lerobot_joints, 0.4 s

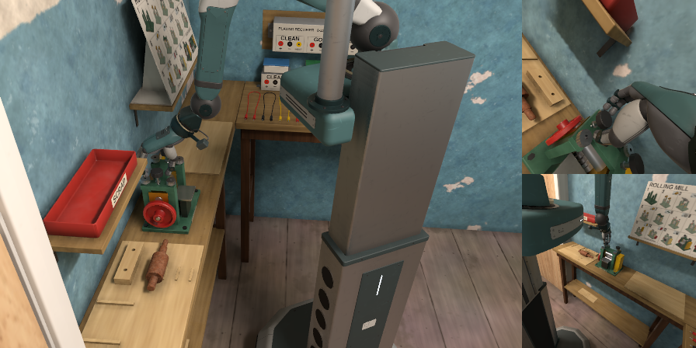R joints -72 56 116 -36 -7, 212 508 191, 11 11 -99, 21 97 13, 42, tips 15 18 124, 24 76 125, 6 75 125. Torso joints 936. Base. Camera -797 646 890, 75 -33 -58, -38 -92 2
{"j1.pos": -72.1, "j2.pos": 55.8, "j3.pos": 115.7, "j4.pos": -36.1, "j5.pos": -6.8, "grip.pos": 44, "thumb_x.pos": 15.3, "thumb_y.pos": 18.1, "thumb_z.pos": 123.9, "index_x.pos": 24.4, "index_y.pos": 75.5, "index_z.pos": 125.0, "middle_x.pos": 6.5, "middle_y.pos": 75.1, "middle_z.pos": 125.1, "t1.pos": 935.5, "forward.pos": 0.0, "left.pos": 0.0, "turn_left.pos": 0.0}

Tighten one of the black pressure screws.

{"j1.pos": -71.0, "j2.pos": 53.6, "j3.pos": 121.8, "j4.pos": -46.2, "j5.pos": -4.1, "grip.pos": 44, "thumb_x.pos": 15.0, "thumb_y.pos": 17.5, "thumb_z.pos": 123.9, "index_x.pos": 24.4, "index_y.pos": 76.2, "index_z.pos": 125.0, "middle_x.pos": 6.5, "middle_y.pos": 75.4, "middle_z.pos": 125.2, "t1.pos": 935.5, "forward.pos": -0.1, "left.pos": 0.0, "turn_left.pos": 0.0}
